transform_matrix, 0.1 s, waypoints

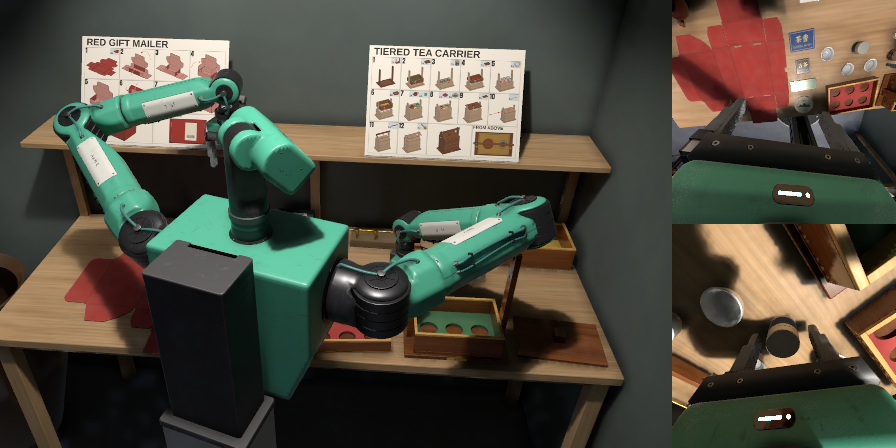R 556 -188 815, 0 1 -100, -98 21 0, 70. L 423 252 1182, 0 0 -100, 0 -100 0, 110. Base. Camera -713 -457 1868, 78 30 -55, 36 -93 1
right matrix: -0.212 -0.977 0.000 0.556 -0.977 0.212 0.007 -0.188 -0.007 0.001 -1.000 0.815; gripper: 0.070
left matrix: 1.000 -0.002 -0.002 0.423 -0.002 -1.000 -0.003 0.252 -0.002 0.003 -1.000 1.182; gripper: 0.110
base: 0.000 0.000 0.000

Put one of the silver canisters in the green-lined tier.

right matrix: -0.212 -0.977 0.001 0.556 -0.977 0.212 0.007 -0.188 -0.008 0.000 -1.000 0.816; gripper: 0.034
left matrix: 1.000 -0.002 -0.002 0.423 -0.002 -1.000 -0.002 0.252 -0.002 0.002 -1.000 1.182
base: 0.000 0.000 -0.001
